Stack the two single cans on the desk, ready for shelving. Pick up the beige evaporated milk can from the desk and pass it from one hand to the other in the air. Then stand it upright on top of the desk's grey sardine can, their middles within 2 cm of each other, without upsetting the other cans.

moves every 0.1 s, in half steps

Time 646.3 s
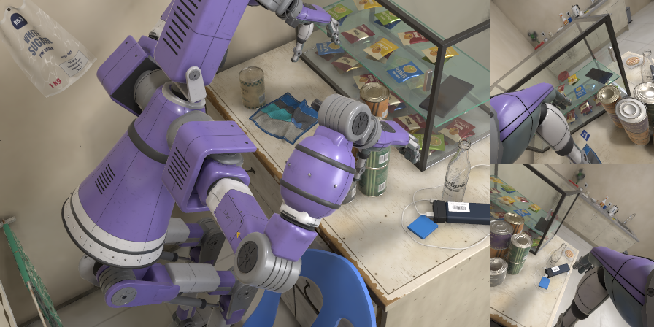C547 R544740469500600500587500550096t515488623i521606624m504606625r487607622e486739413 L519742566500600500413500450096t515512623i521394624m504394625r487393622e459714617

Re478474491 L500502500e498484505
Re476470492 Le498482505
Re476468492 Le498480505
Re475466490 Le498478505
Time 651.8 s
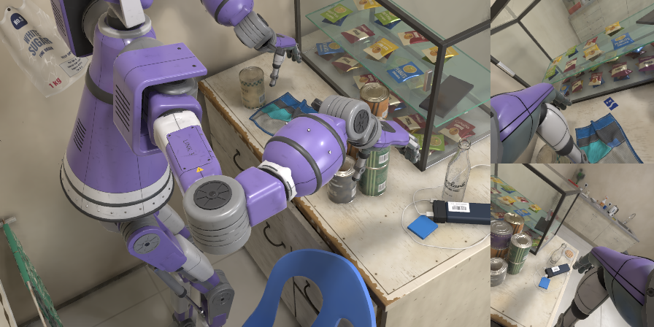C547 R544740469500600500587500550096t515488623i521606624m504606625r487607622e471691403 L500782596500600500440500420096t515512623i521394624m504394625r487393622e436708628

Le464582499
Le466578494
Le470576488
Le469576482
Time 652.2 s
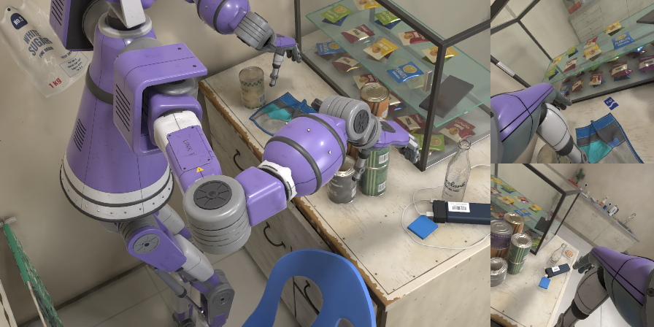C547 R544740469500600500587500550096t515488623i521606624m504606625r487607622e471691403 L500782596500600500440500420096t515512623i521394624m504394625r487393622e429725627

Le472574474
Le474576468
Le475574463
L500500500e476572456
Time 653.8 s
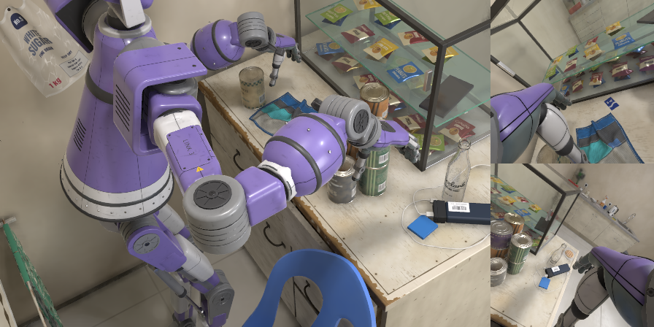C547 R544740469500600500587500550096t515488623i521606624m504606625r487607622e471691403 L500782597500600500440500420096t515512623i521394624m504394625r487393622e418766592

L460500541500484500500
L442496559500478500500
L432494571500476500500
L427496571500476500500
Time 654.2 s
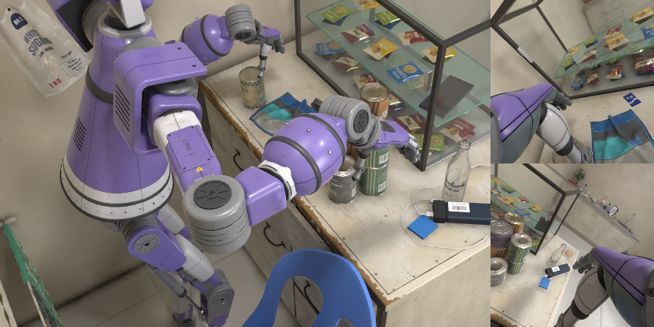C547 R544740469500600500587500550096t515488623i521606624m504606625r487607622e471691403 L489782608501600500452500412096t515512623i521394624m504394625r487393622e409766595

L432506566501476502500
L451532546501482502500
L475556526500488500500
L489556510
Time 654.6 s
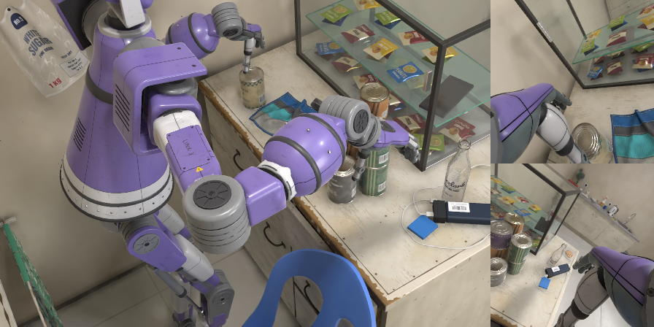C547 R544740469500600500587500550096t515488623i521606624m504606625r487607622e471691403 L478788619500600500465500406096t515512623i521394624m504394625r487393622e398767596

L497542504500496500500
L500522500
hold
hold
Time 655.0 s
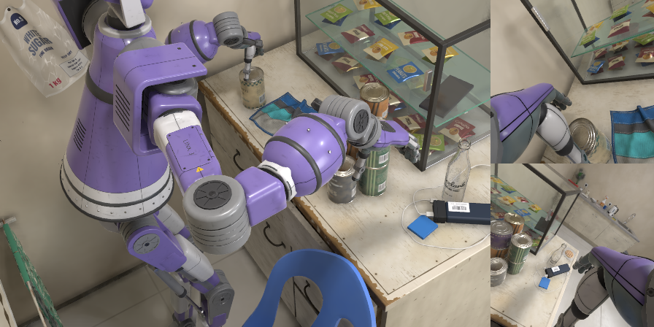C547 R544740469500600500587500550096t515488623i521606624m504606625r487607622e471691403 L478793619500600500466500406096t515512623i521394624m504394625r487393622e397768594

L499522498t500498501i500502501m500503500r500503500
L500546500t500496501i500505501m500505500r500505500
L498556501t500496501m500505500r500505500
L500552500502500499500t500494501i500506500m500505500r500505500e488502494
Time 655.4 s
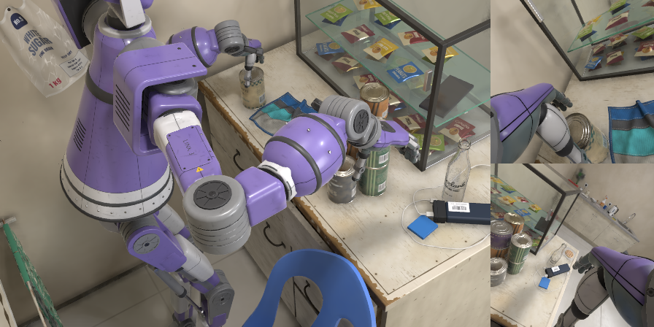C547 R544740469500600500587500550096t515488623i521606624m504606625r487607622e471691403 L477801619500600500466500406095t515509624i521399625m504398625r488398622e395769592

L499544498t500494500i500505500m500505500r500505500
L500530500t500495500i500505500m500505500r500505500
L500516500t500496500i500505500m500505500r500505500
Lt500495500i500505500m500505500r500505500
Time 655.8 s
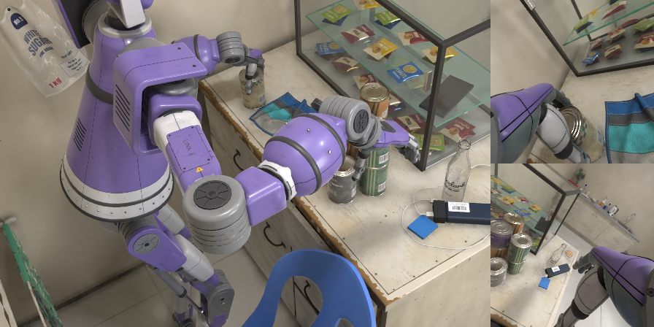C547 R544740469500600500587500550096t515488623i521606624m504606625r487607622e471691403 L477808619500600500466500406083t515502624i521406625m504404625r488404622e393769591

Lt500495500i500505500m500505500r500505500
Lt500495500i500505500m500505500r500505500
Lt500495500i500505500m500505500r500505500
Lt500495500i500505500m500505500r500505500
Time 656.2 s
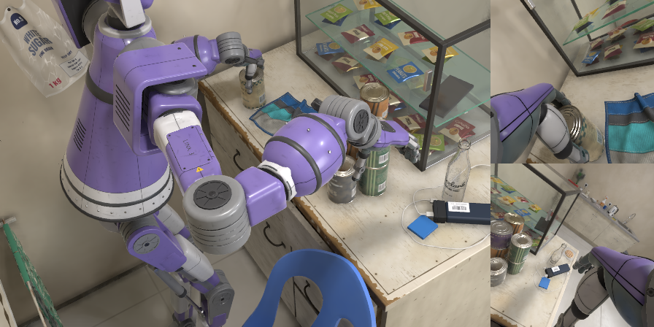C547 R544740469500600500587500550096t515488623i521606624m504606625r487607622e471691403 L477808619500600500466500406071t515496624i521412625m504410625r488410622e393769591

Lt499500500i500505500m499500500r500505500
Lt500494500i500504500m500502500r500505500
R498502501 L501496497t501480499i500510500m500505499
R491512513508500503500 L506476486497506499500t502467496i500517499m501510499
R480524527516498510500 L517452470496514495500t502465495i499519499m500511499r500505500
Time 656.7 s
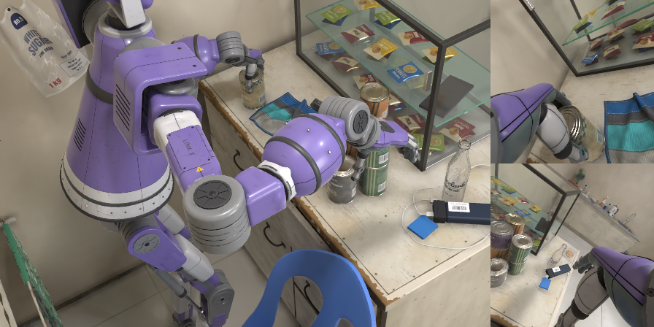C547 R544741470499600502587499550096t515488623i521606624m504606625r487607622e471691403 L478807618500600499465499406067t516494624i521414625m504411625r488415622e394769591

R470536539524496513500 L522438449495520494500t501465495i499521498m500513499
R464544549529498515500 L525434428492526493500
R460546550530500517500 L526440416492528493500t501465494r501505499
R460546550532500516500 L526448412491528491500e519504493
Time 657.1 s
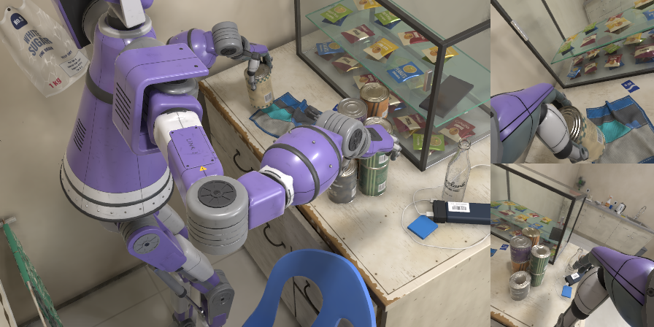C547 R536750481488597522586499551096t515488623i521606624m504606625r487607622e471691403 L483794603505600494448498414066t516494625i521415626m503412625r487416622e396769590

R462544550532500516500 L527456409491528491500e520504490
R460542550532502516500 L526460406491530491500e524506486
R460542550532504516500 L526462403489530492500e526506481
R459542549532506516500 L526466403489530492500e529506477
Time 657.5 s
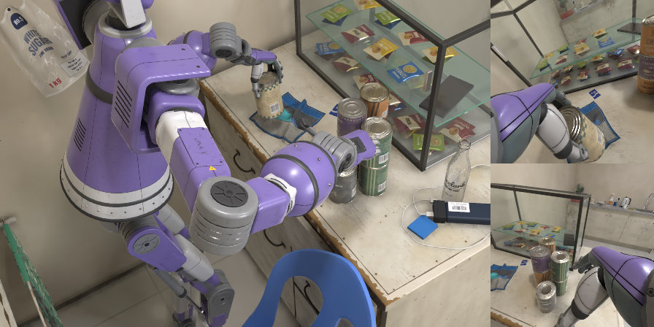C547 R527759492478587544587497549096t515488623i521606624m504606625r487607622e473693404 L489786583509599486431496427066t516494625i521415626m503411625r487416621e401771587

R461538548532506516500 L526464403491530491500e531506476
R458540547530506517500 L524470402491530491500e532506474
R460536546530510517500 L525470404489528492500e533506473
R460534546530510517500 L526470403489528492500e539498488
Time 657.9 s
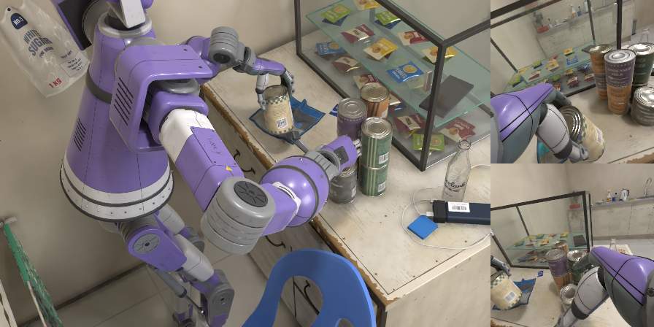C547 R518766504472572564590497543096t515488623i521606624m504606625r487607622e479696406 L494779562512597477417497445066t516494625i521415626m503411625r487416621e408772582

R459534544529510515500 L525472404491528491500e543492506
R460532541529510515500 L524472406491528491500e549486519
R463530538527510514500 L521476410489526492500e552480526
R469522533521510512500 L518478422492524493500t500465494m501512498r500505500e546482513
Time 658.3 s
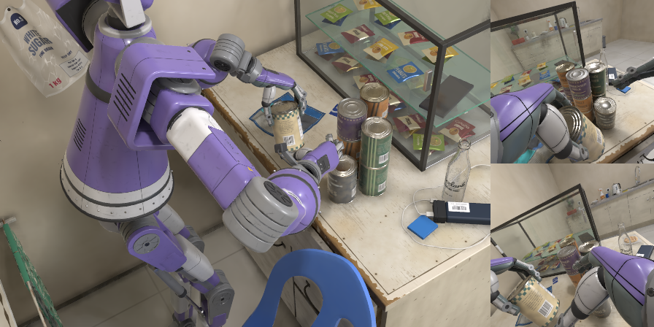C547 R510772513470553580593498536096t515488623i521606624m504606625r487607622e487702411 L499773541512594469407500463066t516494625i521415626m503411625r487416621e418769584

R478518524516508510500 L514484442493518495500e531492496
R485512516510506506500 L510488462494512496500e519498489
R493506508505502502500 L505492482e508500494
R495500504
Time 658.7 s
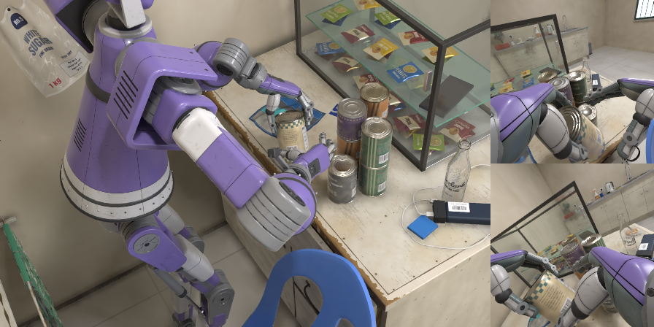C547 R507775517472544585595500532096t515488623i521606624m504606625r487607622e492706414 L502771531512593464404501472066t515494625i521415626m504411625r487416621e423768583

R498500501
hold
R499502503t500502501i500498501m500497500r500497500
R493514521t500505501i500495501m500495500r500495500
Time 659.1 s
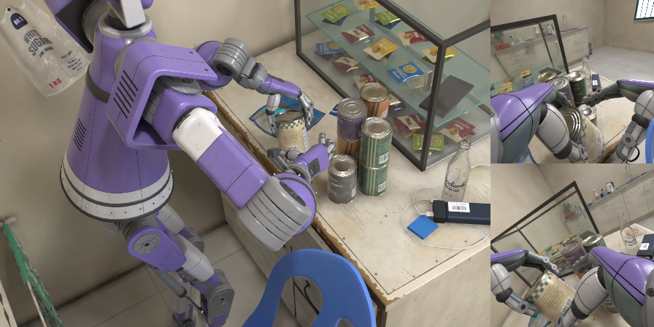C547 R506775518471544585595500532096t515488623i521605624m504606625r487606622e492707415 L502771531512593464404501472066t515494625i521415626m504411625r487416621e423768583

R486524540499500503500t500504501m500495500r500495500
R482528546t500505501i500494500m500495500r500495500
R485524543500500500500t500506500i500495500m500495500r500495500
R488516530i500495500m500495500r500495500
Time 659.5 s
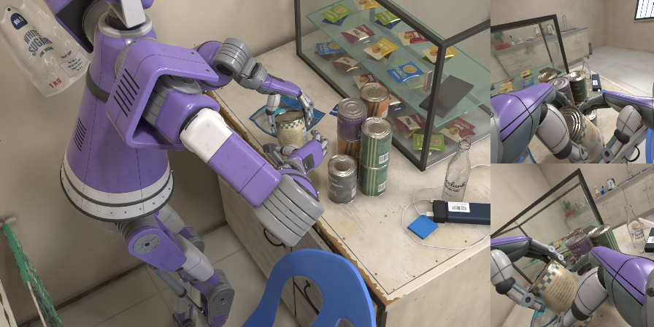C547 R503780527471544585595501532088t515495625i521597625m504599625r488599622e498714421 L502771531512593464404501472066t515494625i521415626m504411625r487416621e423768583

R493508519t500504500i500495500m500495500r500495500
Rt500505500i500495500m500495500r500495500
Rt500506500i500495500m500495500r500495500
R500500500i500495500m500495500r500495500
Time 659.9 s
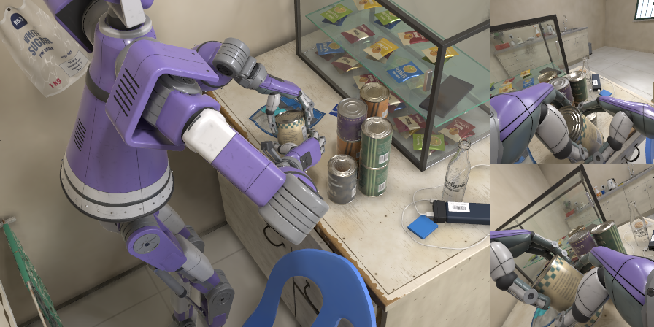C547 R503781529471544585595501532075t515502624i521591625m504593625r488593622e500715423 L502771531512593464404501472066t515494625i521415626m504411625r487416621e423768583

Rt500505500i500495500m500495500r500495500
Rt499500500i500499500m500495500r500495500
Rm500495500r500495500
Rt500513500i500493500m500498500r500499500
Rt501528499i500485500m500495500r500498500
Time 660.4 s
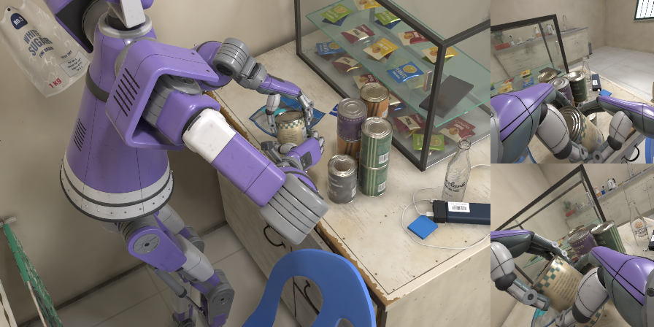C547 R503781529471544585595501532069t515504624i521588625m504588625r488588622e500716424 L502771531512593464404501472066t515494625i521415626m504412625r487416621e423768583

Rt502538495i500480499m500492499r500496500 L500500500t500473497i499515499m501509499r501504500
Rt502536495m500491499 L500498500t500491500i500505500m500503500r500501500
R500498500i499479498m500489498 Lt500501500i500499500m500499500r500499500
Lt500501500i500499500m500499500r500499500
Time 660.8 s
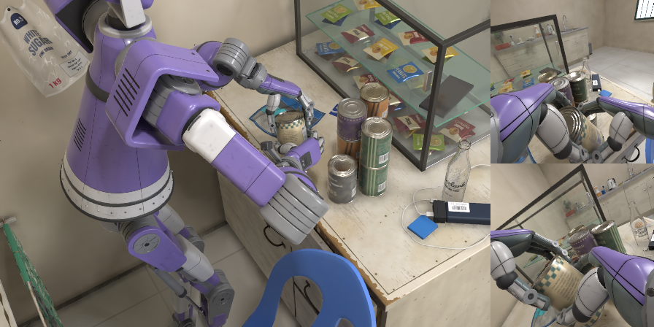C547 R502781529471544585595501532067t515506625i521588625m504588625r487589622e500716424 L502771531512593464404501472070t515496625i521413626m504410625r487415622e423768583

L499494503t500501500i500498500m500498500r500498500
R500498500r501494500 L495476513t500502500i500498500m500498500r500497500e510490517
R500496500500502500500 L491460527t500506500i500494500m500495500r500493500e520476541
R505498497504510498500 L484452550t500510500i500489500m500490500r500488500e512472557
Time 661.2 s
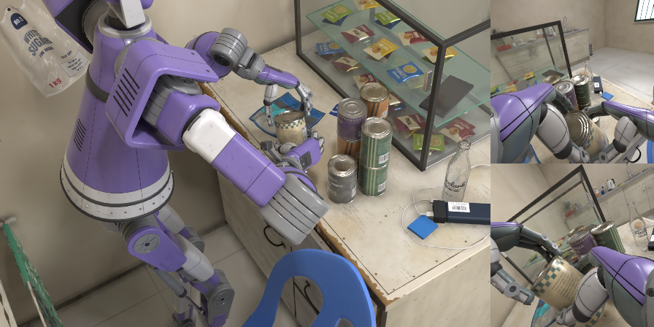C547 R503781529472544585595500531067t515506625i520588625m504588625r487588622e500715424 L501765535512593464404502472078t515500625i521409626m504406626r487410622e426765587

R512498492505518497500 L480460569t500513499i500488500m500486500r500484500e492478557
R516498488510528497500 L477472573t500510498i500491499r501490500
R518498487512534497500 L480484565i500493499r501493500
R520500486512536497500 L486494549r500496500
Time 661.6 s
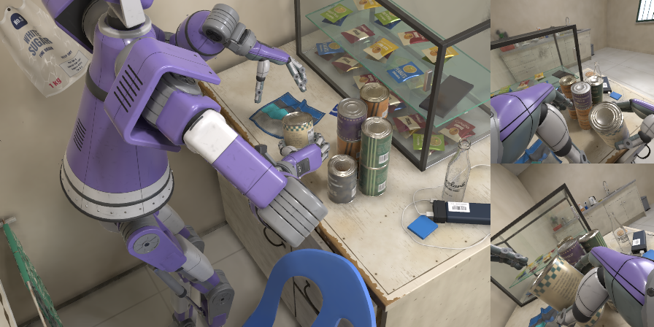C547 R507781527492538592599497510067t514505625i520588625m504588625r487588622e499719424 L496759550512593464404502472096t515512623i521397625m504394626r488396622e421762598

R520500486512536497500 L492498535
R521500488512536497500 L495500518
R522500490512534497500
R522502490512534497500
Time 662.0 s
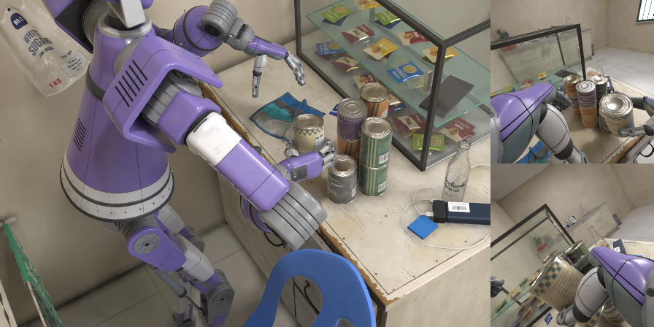C547 R513781524517530594598494483067t514505625i520587625m504588625r487588622e499726428 L495759553512593464404501472096t515512623i521394624m504394626r487393622e418761601

R522502490512536497500 L500500500
R522502491512536497500
R524502495512536497500
R525504497513536498500e501542539
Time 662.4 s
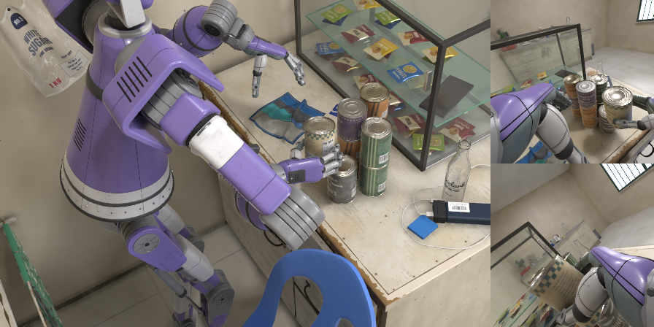C547 R519781522543522588590495457067t514505625i520587625m504588625r487588622e499734434 L495759553512593464404501472096t515512623i521394624m504394626r487393622e418761601

R525506497512536497500t504535495m501490499r500495500e502540541
R529506500512536497500
R530510501512536497500
R529514506510532497500
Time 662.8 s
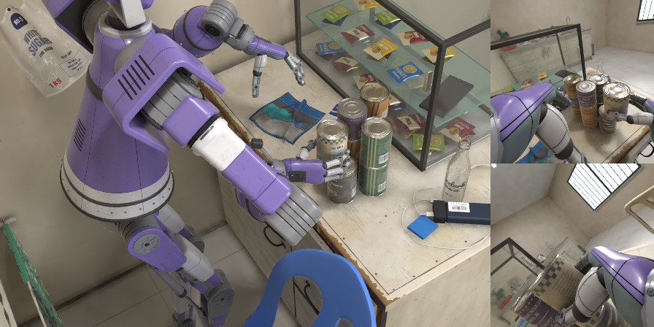C547 R526783521565513575576497435067t515505625i520587625m504588625r487588622e499743442 L495759553512593464404501472096t515512623i521394624m504394626r487393622e419761601

R531516509510528497500
R526514512508522498500e486532531
R520512510504514498500e485526520
R510508506502508499500
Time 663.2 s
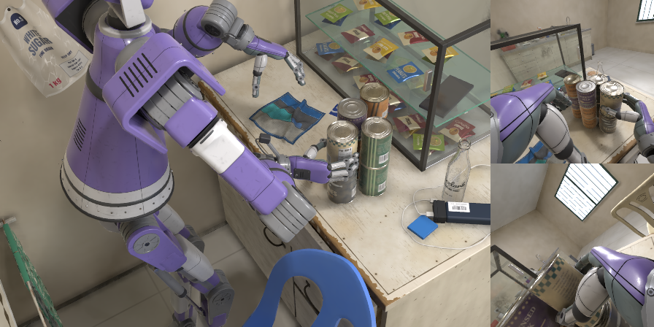C547 R532786523575509566566499425067t515505625i520588625m504588625r487588622e496750450 L495759553512593464404501472096t515512623i521394624m504394626r487393622e419761601

hold
hold
hold
hold
R500498500
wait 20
Rt502535495
hold
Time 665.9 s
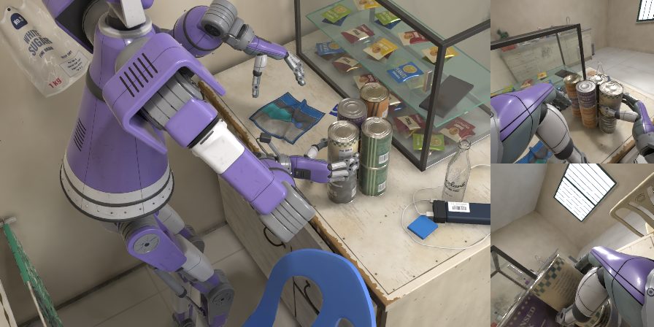C547 R532786523575509565565500424067t515505625i520587625m504588625r487588622e496751450 L495759553512593464404501472096t515512623i521394624m504394626r487393622e419761601

hold
hold
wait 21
Rt504535495m500490499
hold
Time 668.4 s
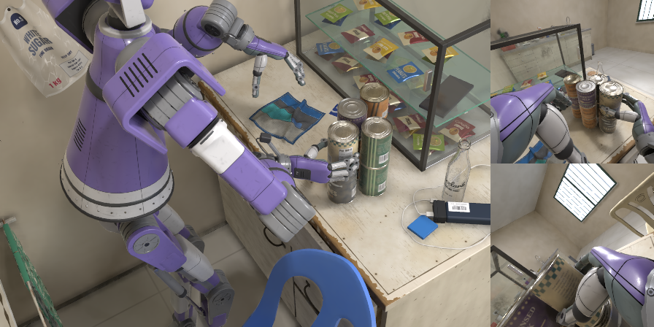C547 R532786523575509565565500424067t515505625i520587625m503588625r487588622e496751450 L495759553512593464404501472096t515512623i521394624m504394626r487393622e419761601

hold
hold
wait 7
R500502500
R500506500e492506497
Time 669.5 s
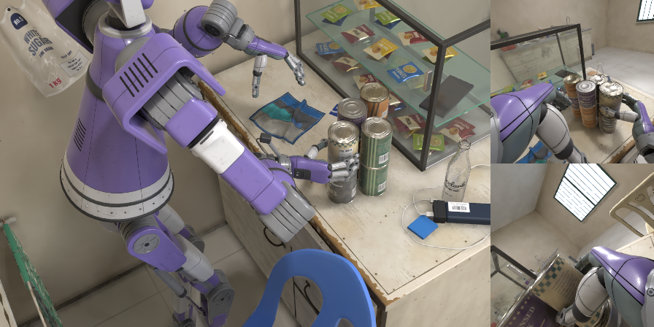C547 R532787523575509565565500424067t515505625i520588625m503588625r487588622e496751450 L496759553512593464404501472096t515512623i521394624m504394626r487393622e419761601

R501510502e487510495
R501510502e488510497
R498510501e490506498
R500508500
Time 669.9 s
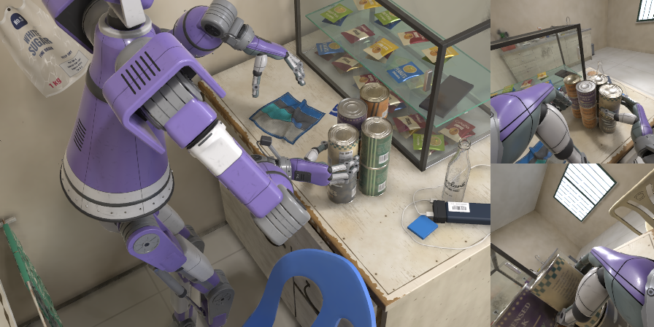C547 R532789523575509565565500424067t515505625i520588625m503588625r487588622e493753450 L496759553512593464404501472096t515512623i521394624m504394626r487393622e419761601

R500508500
R498510501
R498510501
R499514498t502535494r501495500
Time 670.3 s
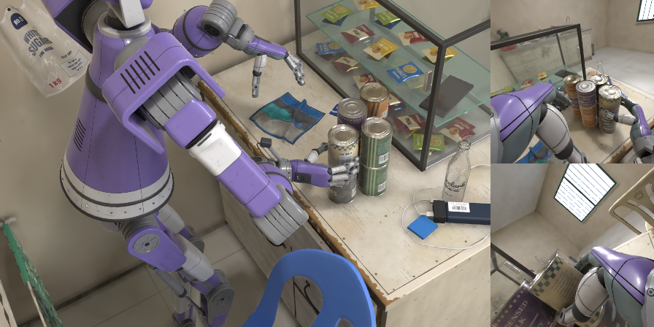C547 R532791523576508565565499424067t516505625i521587625m504588625r488588622e492754451 L495759553512593464404501472096t515512623i521394624m504394626r487393622e418761601

R500500500
hold
R500498500
hold
hold
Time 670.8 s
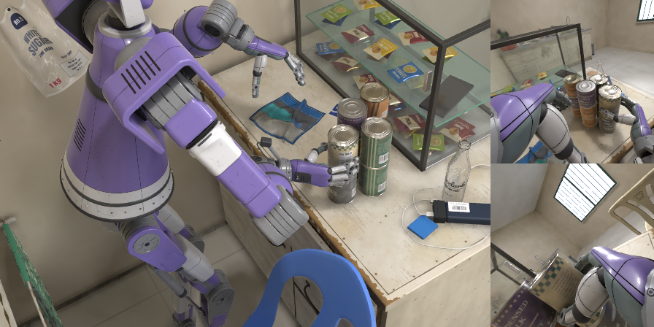C547 R532790523575509565565499424067t515505624i521587625m504588625r488588622e492754451 L495759553512593464404501472096t515512623i521394624m504394626r487393622e418761601

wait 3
R499502498t501519499i500489500m500494500r500497500
Rt500502500i500499500m500499500r500499500
Rt500499500i500501500m500501500r500501500
R500502500t500499500i500502500m500502500r500502500
Rt500499500i500502500m500502500r500503500
Rt500499500i500503500m500503500r500503500
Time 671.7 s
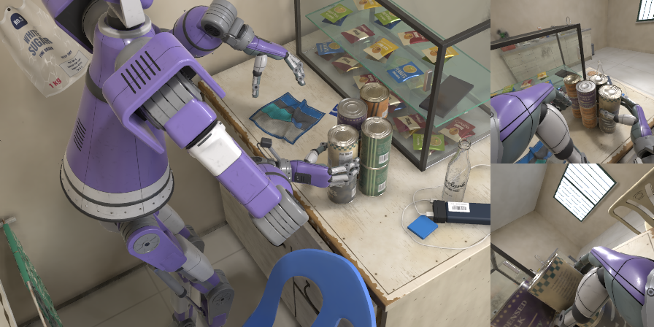C547 R532791523575509565565500424073t516502624i521590625m504590625r488590622e492754450 L495759553512593464404501472096t515512623i521394624m504394626r487393622e418761601

Rt499493500i500507500m500507500r500508500
R496498497t499489500i500512500m500512500r500512500
R484496485t500487499m500513500r500513500
R468494471r500509500
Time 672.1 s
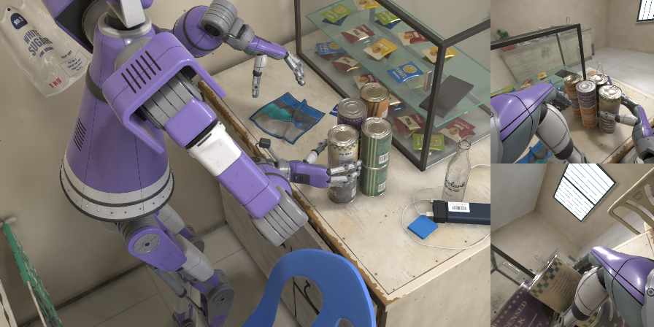C547 R530790522575509565565500424096t515491624i521602625m504602626r487603622e492754449 L495759553512593464404501472096t515512623i521394624m504394626r487393622e418761601

R452488456i500504499e472498456
R442482448e453500440
R442472448e449496436
R443464450e451490439
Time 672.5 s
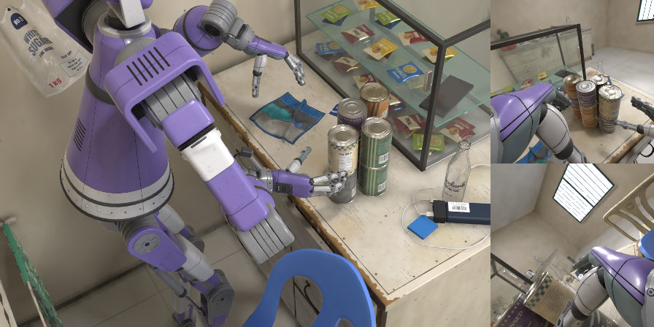C547 R519786512575509565565500424096t515488623i522606624m504606626r487607622e483753438 L495759553512593464404501472096t515512623i521394624m504394626r487393622e418761601

R453462458e460486448
R462466467e468486458
R473474475e476490469
R483480484e483492479
